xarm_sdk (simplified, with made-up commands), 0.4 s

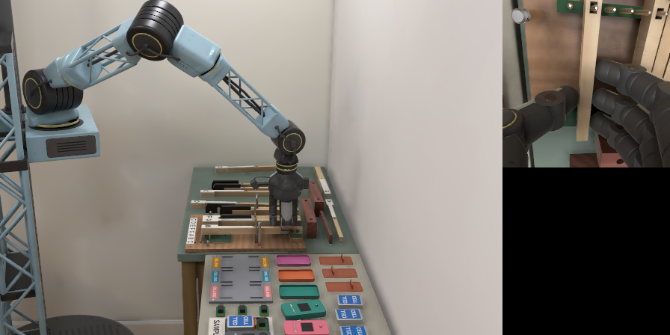R 662 -378 55, 2 9 -100, 28 96 9, 12, tips 0 -20 176, 30 16 178, 0 16 178, -30 15 178. Camera 5 -2009 833, 30 90 -32, 95 -32 0
arm.set_servo_cartesian([662.4, -378.0, 55.3, 174.9, -0.2, 164.0])
arm.set_gripper_position(67)
arm.move_thumb(0.0, -19.6, 175.7)
arm.move_index(30.3, 16.5, 178.1)
arm.move_middle(0.0, 15.7, 177.9)
arm.move_ring(-30.3, 14.9, 178.2)

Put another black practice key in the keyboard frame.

arm.set_servo_cartesian([662.1, -377.5, 63.7, 174.9, -0.2, 164.0])
arm.set_gripper_position(73)
arm.move_thumb(0.0, -19.3, 175.3)
arm.move_index(30.3, 17.9, 177.3)
arm.move_middle(0.0, 17.1, 177.1)
arm.move_ring(-30.3, 16.2, 177.4)
